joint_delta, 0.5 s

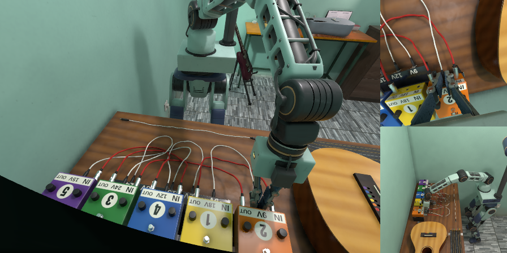R joints -23 62 -14 56 11 55 16, 704 183 109, 15 -1 -99, 9 100 0, 9. Torso joints 397. Base. Camera 908 25 545, -72 -6 -69, -9 100 1

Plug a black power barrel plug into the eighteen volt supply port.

R498495500507500498500515 B500500500
